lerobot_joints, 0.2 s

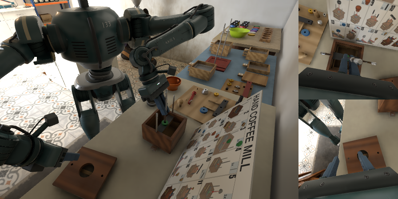R joints 72 44 -73 83 -74 97 -96, 451 -191 93, -36 34 -87, 69 73 0, 59. L joints 106 35 -109 120 69 -87 -64, 457 157 140, 43 24 -87, 49 -87 0, 7. Torso joints 355. Base. Camera 804 -62 512, -72 32 -62, 42 91 -2
{"right_j1.pos": 71.9, "right_j2.pos": 43.7, "right_j3.pos": -72.8, "right_j4.pos": 83.5, "right_j5.pos": -73.5, "right_j6.pos": 97.2, "right_j7.pos": -96.3, "right_grip.pos": 54, "left_j1.pos": 105.7, "left_j2.pos": 35.0, "left_j3.pos": -109.0, "left_j4.pos": 120.0, "left_j5.pos": 68.8, "left_j6.pos": -87.3, "left_j7.pos": -64.1, "left_grip.pos": 6, "t1.pos": 354.9, "forward.pos": 0.0, "left.pos": 0.0, "turn_left.pos": 0.0}

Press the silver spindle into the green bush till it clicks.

{"right_j1.pos": 71.9, "right_j2.pos": 43.7, "right_j3.pos": -72.8, "right_j4.pos": 83.5, "right_j5.pos": -73.5, "right_j6.pos": 97.2, "right_j7.pos": -96.3, "right_grip.pos": 54, "left_j1.pos": 105.2, "left_j2.pos": 35.0, "left_j3.pos": -109.4, "left_j4.pos": 119.8, "left_j5.pos": 68.2, "left_j6.pos": -87.0, "left_j7.pos": -64.0, "left_grip.pos": 0, "t1.pos": 354.9, "forward.pos": 0.0, "left.pos": 0.0, "turn_left.pos": 0.0}
